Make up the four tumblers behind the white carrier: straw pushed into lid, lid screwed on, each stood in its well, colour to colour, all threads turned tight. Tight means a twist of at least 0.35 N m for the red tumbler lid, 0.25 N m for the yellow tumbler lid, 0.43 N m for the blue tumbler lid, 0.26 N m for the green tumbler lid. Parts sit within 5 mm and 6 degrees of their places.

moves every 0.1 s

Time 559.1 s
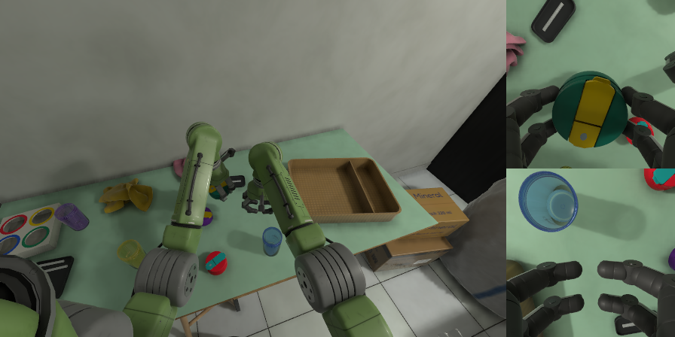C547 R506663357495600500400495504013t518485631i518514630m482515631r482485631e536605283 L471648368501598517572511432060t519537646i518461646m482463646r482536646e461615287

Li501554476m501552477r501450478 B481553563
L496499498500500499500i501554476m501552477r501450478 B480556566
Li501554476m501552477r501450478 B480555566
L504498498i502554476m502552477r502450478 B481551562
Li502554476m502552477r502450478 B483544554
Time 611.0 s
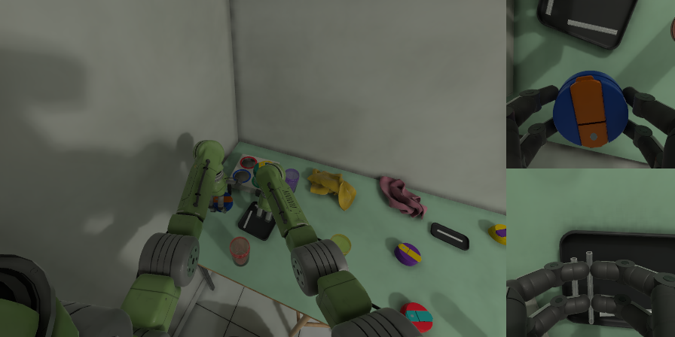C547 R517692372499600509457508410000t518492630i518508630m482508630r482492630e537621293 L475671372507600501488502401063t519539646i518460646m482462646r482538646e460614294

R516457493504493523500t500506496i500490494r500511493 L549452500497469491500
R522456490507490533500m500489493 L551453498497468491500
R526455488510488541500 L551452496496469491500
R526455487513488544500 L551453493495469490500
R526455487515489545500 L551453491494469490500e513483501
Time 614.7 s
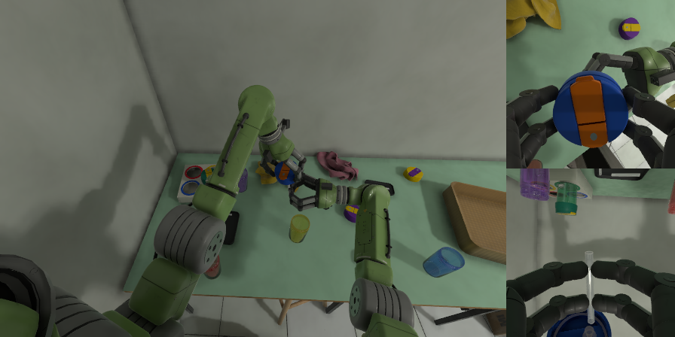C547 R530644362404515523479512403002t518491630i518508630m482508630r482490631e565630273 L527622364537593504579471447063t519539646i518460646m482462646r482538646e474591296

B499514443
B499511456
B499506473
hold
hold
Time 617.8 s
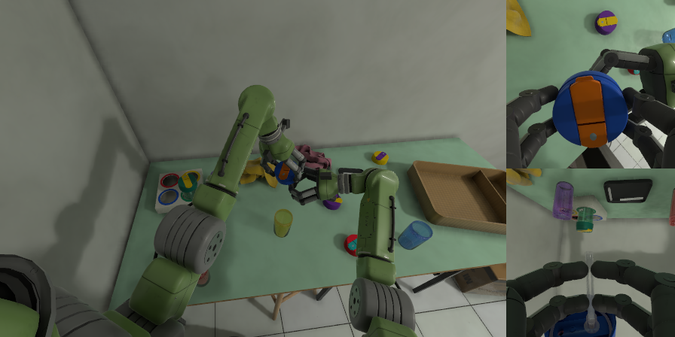C547 R530637362409534524479512403002t518491630i518508630m482509630r482491630e564627274 L527622364537593504579471447063t518539646i518460646m482462646r482538646e474591295

R497493498
R496491499
R496490499
R496491499
R496492499
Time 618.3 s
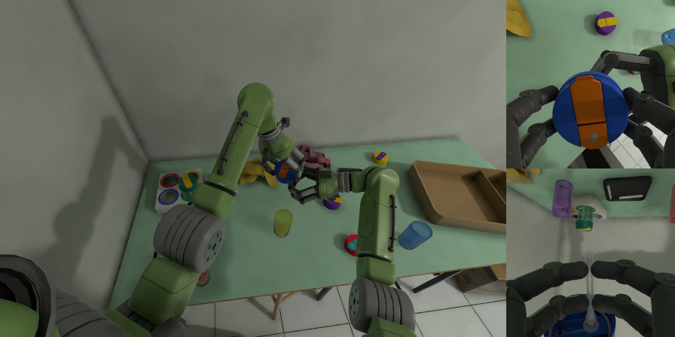C547 R530636362409534524479512403002t518491630i518508630m482508630r482490630e564627274 L527621364537593504579471447063t518539646i518460646m482462646r482538646e474591295

hold
hold
R499498500
R501503500
hold
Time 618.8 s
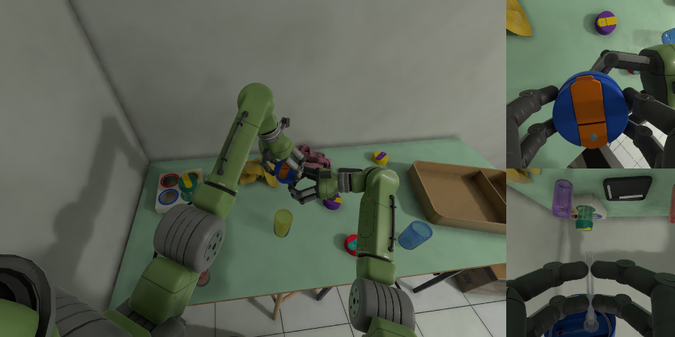C547 R530636362409534524479512403002t518491630i518508630m482508630r482490630e564627274 L527621364537593504579471447063t518539646i518460646m482462646r482538646e474591295

R500500499
hold
hold
Rt500505498i500491495m500491497r500509497
Rt500494508i500505509m500506510r500495510
Rt500466519i500534519m500535519r500466519
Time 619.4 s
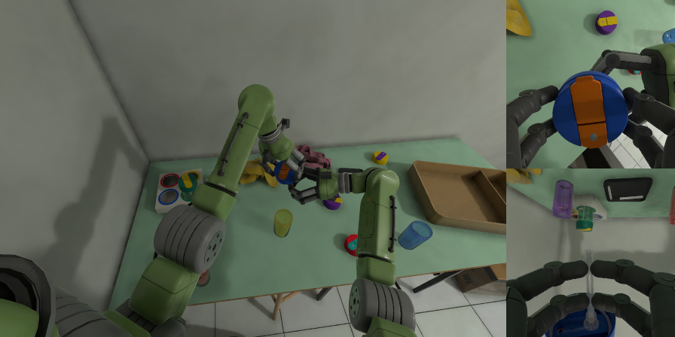C547 R530636362409534524479512403006t518488635i518510635m482510636r482489636e564627274 L527622364537593504579471447063t518539646i518460646m482462646r482538646e474591295

Rt500448517i500554517m500554516r500449517
Rt500446507i500554507m500553507r500447506
hold
Rt500484497i500519496m500518497r500480496
Rt500494498m500509498
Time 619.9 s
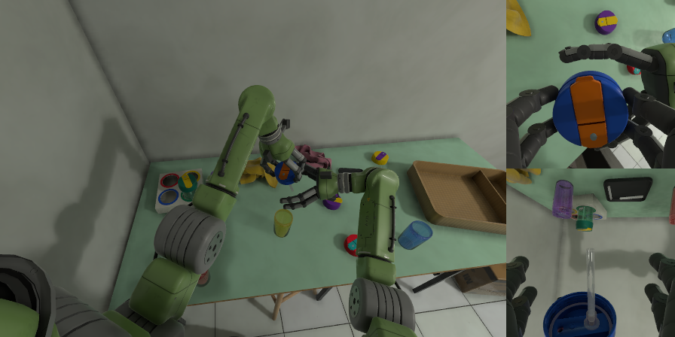C547 R530636362409534524479512403126t518428647i518571647m482570648r482429647e564627274 L527622364537593504579471447063t518539646i518460646m482462646r482538646e474591295

Rt500497499i500505499r500495499
hold
hold
R505500498t500510500i500493500m500495500r500506500 L497496501499494500500t500477494i501535491m501531492r501469492
R513501497t500513500i500488500m500489500r500512500 L496493503498487500500t500464488i501551480m501548481r501452481e500499500
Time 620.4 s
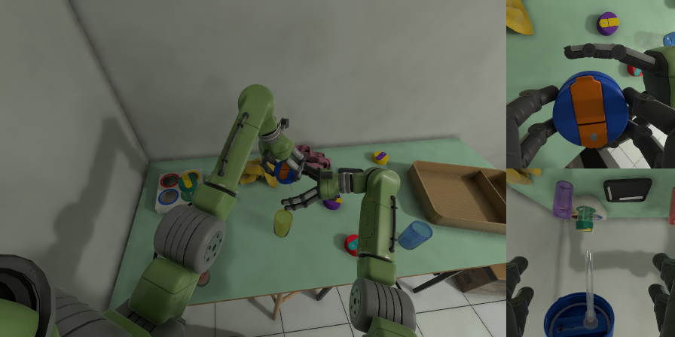C547 R531637362409534524479512403126t518428647i518572647m482573647r482427647e564627274 L527622364537593504581470449063t518539646i518460646m482462646r482538646e474591295

R527502496498503498500t500512500i500488500m500489500r500512500 L493489505497479499500t500462486i501554477m501551478r501449478e499500500
R539503496495506495500t500508500i500489500m500490500r500511500 L492487506497475499500i501554477m501551478e499500501
R550501497492511492500t500506500i500490500m500490499r500511500 L493488506497477499500i501554477m501551478r501450479
R557500497490516490500t500505500i500496500m500491500r500504500 L495492503498483499500m501551478r501450479
R561499496488521488500t500505500i500496500m500497500r500504500 L496495501499491499500m501551478r501450479
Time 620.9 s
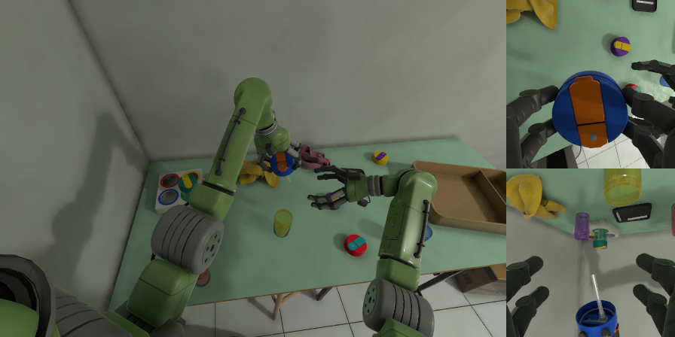C547 R556638361419548535462504408095t518444647i518555647m482554647r482445647e570625273 L524617368535593514593467485061t519537646i518460646m482463646r482536646e473590295

R562498494488524488500t500500501i500495500m500496500r500505500
R562497491490527489500t500511501i500474499m500476499r500526499
R561498488493528491500t500500499i500499500m500498500r500501500
R560498484495528492500t500508499i500492500m500491500r500508500
R560498481497529494500t500497499i500512500m500511500r500488500
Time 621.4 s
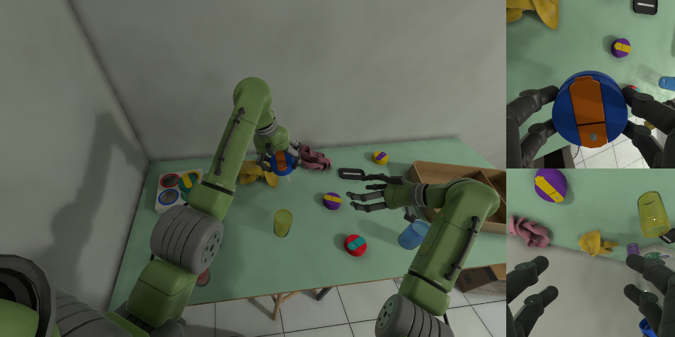C547 R590638356452565558423501436077t518451647i518544647m482544647r482456647e574625265 L523617368535593514593467486061t519537646i518460646m482463646r482536646e473590295

R559499477500530495500m500508499
R558500474502530497500
R556499470504530498500 Li501554477m501551478r501450479
R555499468507529499500 Li501554477m501551478r501450479
R553500464510529500500 Li501554477m501551478r501450479
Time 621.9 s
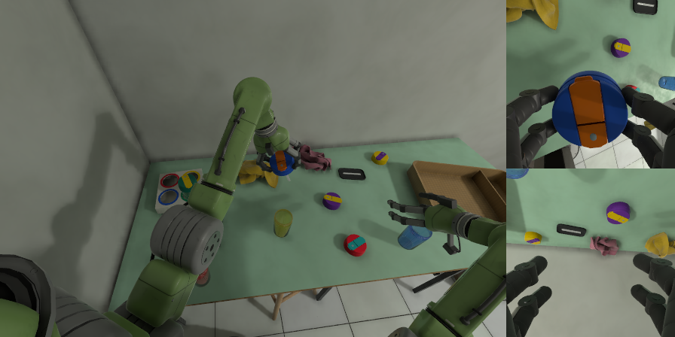C547 R621638342490561578402506483088t518448647i518552647m482552646r482448647e571631252 L523617368535593514593467486061t519537646i518460646m482463646r482536646e473590295

R551502462512528501500 Li501554477m501551478r501450479
R546505461513525502500 Li501554477m501551478r501450479
R540511464514521502500 Li501554477m501551478r501450479
R528526473511516502500 Li501554477m501551478r501450479
R517542483507510501500 Li501554476m501551478r501450479
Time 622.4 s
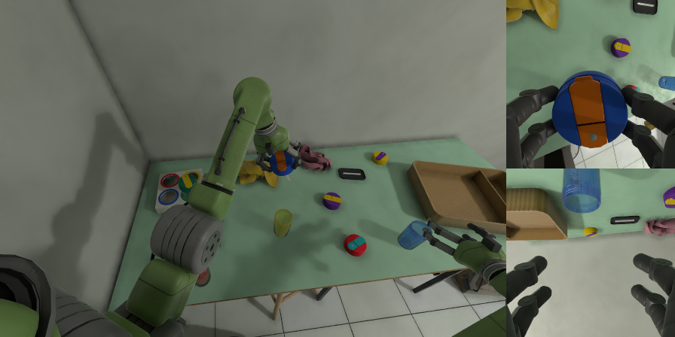C547 R642646326519545588402501521088t518448647i518552647m482553646r482448647e563638242 L523617368535593514593467486061t519537646i518460646m482463646r482536646e473590295

R507555491504505500500 Li501554476m501551478r501450479
R502561496 Li501554477m501551478r501450479
R499562499 Li501554477m501551478r501450479
R499556499 Li501554476m502551477r502450478
R498542499 Li502554476m502551478r502450479
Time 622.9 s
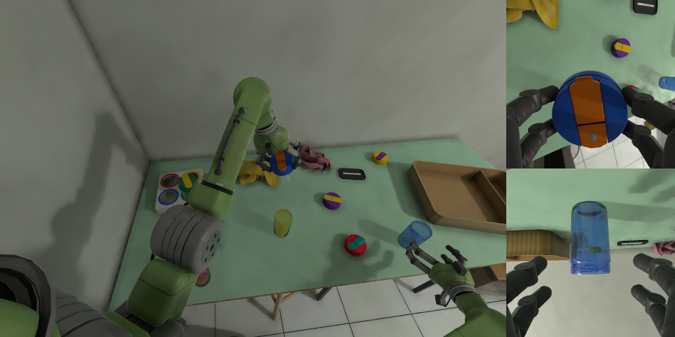C547 R644676324521542588403500523088t518448647i518552647m482553646r482448647e559643240 L523617368535593514593467486061t519537646i518460646m482463646r482536646e473590295

R498527498 Li502554476m502551478r502450479
R498513499 Li502554476m502551478r502450479
Li502554476m502551477r502450478
Li502554476m502551477r502450478
Li502554476m502551478r502450479
R500499500 Li502554476m502551478r502450479
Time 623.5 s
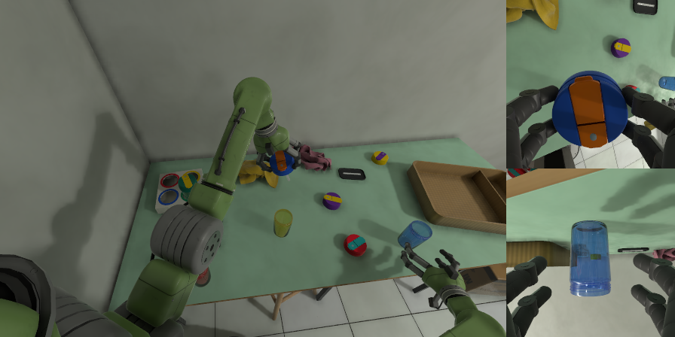C547 R644681324521542588403500523088t518448647i518552647m482553646r482448647e559644240 L523617368535593514593467486061t519537646i518460646m482463646r482536646e473590295

R501501505 Li502554476m502551478r502450479
R503504512 Li502554476m502551477r502450478
R505507522 Li502554476m502551477r502450478
R507510528 Li502554476m502551478r502450479
R507510529500500500500 Li502554476m502551478r502450479
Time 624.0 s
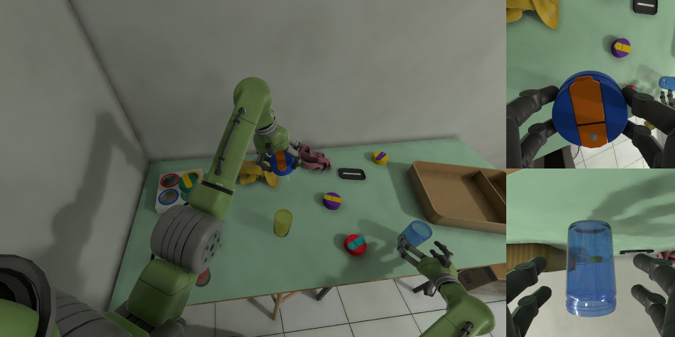C547 R647685335521542588403500523088t518448647i518552647m482553646r482448647e565644243 L523617368535593514593467486061t519537646i518460646m482463646r482536646e473590295

R505509526 Li502554476m502551477r502450478
R503506520 Li502554476m502551477r502450478
R502503512 Li502554476m502551477r502450478
R500501505 Li502554476m502551478r502450479
Li502554476m502551478r502450479
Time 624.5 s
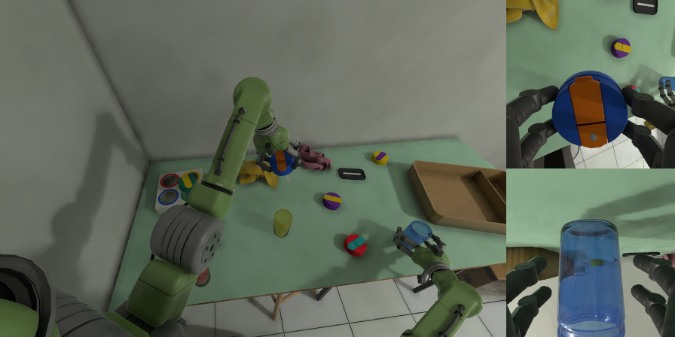C547 R648688342521542588403500523088t518448647i518552647m482553646r482448647e570643248 L523617368535593514593467486061t519537646i518460646m482463646r482536646e473590295

Li502554476m502551477r502450478
Li502554476m502551477r502450478
Rt500505500i500498500m500497500r500502500 Li502554476m502551477r502450478
Rt500511500i500493500m500491500r500507500 Li502554476m502551478r502450479
Rt500513500i500489500m500487500r500511500 Li502554476m502551478r502450479
Rt500508500i500489500m500487500r500511500 Li502554476m502551477r502450478
R499499499t500504500i500489500m500488500r500511500 Li502554476m502551477r502450478
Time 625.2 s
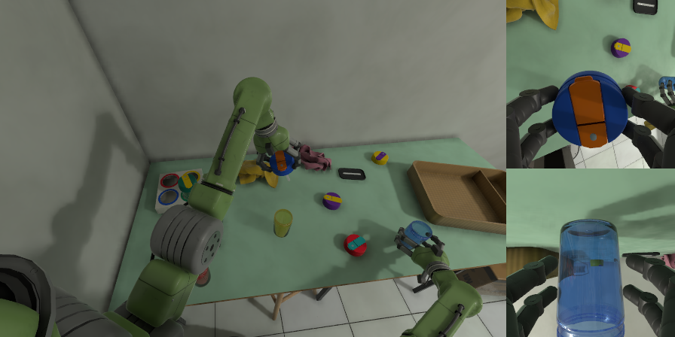C547 R648688342521542588403500523067t518460647i518543647m482541646r482457647e570643248 L523617368535593514593467486061t519537646i518460646m482463646r482536646e473590295

Rt500502500i500488500m500489500r500512500 Li502554476m502551477r502450478
Rt500507500i500495500m500500501r500505500 Li502554476m502551478r502450479
Rt500501500i500500499m500501500r500499500 Li502554476m502551478r503450479
Rt500514497i500479495m500478495r500522495 Li502554476m503551477r503450478
Rt500528492i500457484m500456484r500542485 Li503554476m503551477r503450478
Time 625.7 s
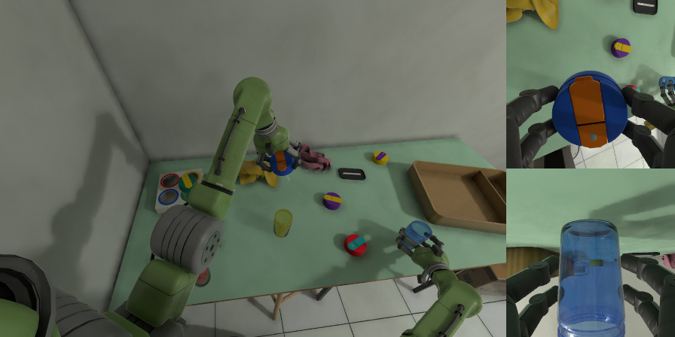C547 R648688342521542588403500523057t518463647i518536646m482537647r482462647e571643248 L523617368535593514593467486061t519537646i518460646m482463646r482536646e473590295

R499498499t500539485i500445473m500444472r500555473 Li503554476m503551477r503450478
R499492499i500447473m500446473r500554474 Li503554476m503551478r503450479
R498485501m500447474 Li503554476m503551478r503450479
R492477506500498499500 Li503554476m503551477r503450478
R483472512499496498500 Li503554476m503551477r503450478
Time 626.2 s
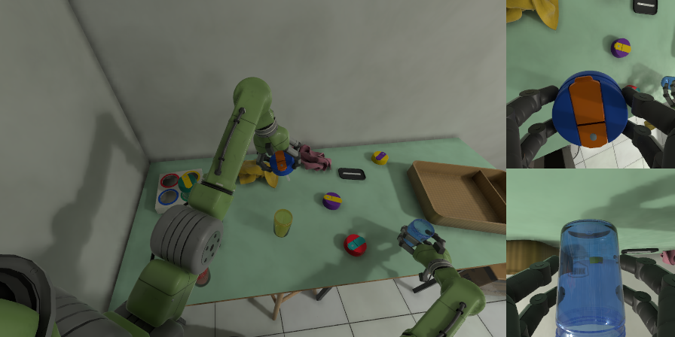C547 R647683343520543588403501522054t519465646i518534646m482535646r482463646e569643248 L523617368535593514593467486061t519537646i518460646m482463646r482536646e473590295

R469474522498494497500 Li503554476m503551477r503450478
R456480530497491495500 Li503554476m503551477r503450478
R446485534496489494500 Li503554476m503551477r503450478
R442487533497488494500 Li503554476m503551477r503450478
R440488531498487494500 Li503554476m503551477r503450478
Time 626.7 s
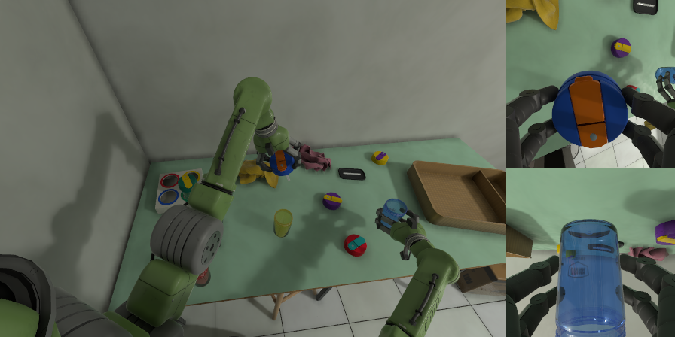C547 R627674357512546588401509509054t519465646i518534646m482535646r482463646e563642248 L523617368535593514593467486061t519537646i518460646m482463646r482536646e473590295

R439488527498487494500 Li503554476m503551477r503450478
R437488524498487494500 Li503554476m503551477r503450478
R436487521499486494500 Li503554476m503551477r503450478
R435488518499486494500 Li503554476m503551477r503450478
R434488515500487494500 Li503554476m503551477r503450478
